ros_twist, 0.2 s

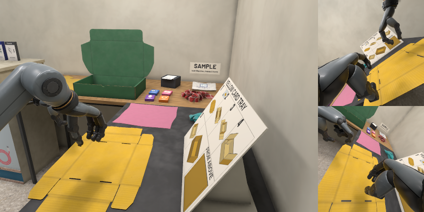R 543 -53 127, -1 0 -100, 58 82 -1, 23, tips 17 27 124, 25 66 125, 6 67 124, -14 67 121. L 448 129 100, 51 -9 -85, -84 13 -52, 26, tips 17 -17 108, 27 -76 109, 6 -44 75, -13 -40 67. Base. Camera 721 -630 444, 7 93 -35, 100 -7 1

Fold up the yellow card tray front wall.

right_twist: {linear: {x: 0.017, y: 0.021, z: -0.070}, angular: {x: 0.04, y: 0.02, z: 0.54}}
right_gripper: {position: 0.023}
right_thumb: {thumb_x: 0.000, thumb_y: 0.000, thumb_z: 0.000}
right_index: {index_x: 0.000, index_y: 0.000, index_z: 0.000}
right_middle: {middle_x: 0.000, middle_y: 0.000, middle_z: 0.000}
right_ring: {ring_x: 0.000, ring_y: 0.000, ring_z: 0.000}
left_twist: {linear: {x: -0.012, y: -0.027, z: -0.069}, angular: {x: -0.06, y: -0.33, z: -0.07}}
left_gripper: {position: 0.027}
left_thumb: {thumb_x: 0.000, thumb_y: 0.000, thumb_z: 0.000}
left_index: {index_x: 0.000, index_y: 0.000, index_z: 0.000}
left_middle: {middle_x: 0.000, middle_y: 0.000, middle_z: 0.000}
left_ring: {ring_x: 0.000, ring_y: 0.000, ring_z: 0.000}
cmd_vel: {linear: {x: 0.000, y: 0.000}, angular: {z: 0.00}}
